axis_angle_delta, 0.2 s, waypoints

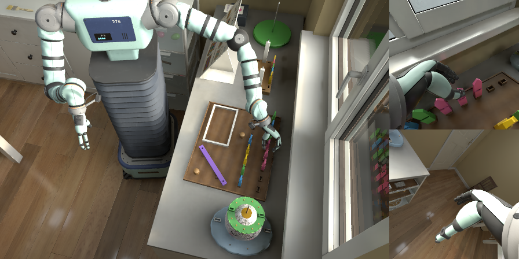R 456 -100 293, 0 0 -100, 100 0 0, 81, tips 13 -10 103, 18 89 104, 3 90 105. L 457 650 125, 47 -16 -87, -32 -95 0, 27, tips 13 -20 105, 18 -59 105, 4 -59 105. Base. Camera 1124 334 1405, -52 -1 -85, 3 100 -3

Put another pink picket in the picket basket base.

right position: 0.0 0.0 0.0; thumb: 0.0 0.0 0.0
left position: -0.2 -0.1 -2.1; rotation: -0.11 -0.89 0.44 0.5; gripper: 1.5; thumb: 0.0 -0.7 0.0; index: 0.0 0.5 0.0; middle: 0.0 0.6 0.0
base: 0.0 0.0 0.0
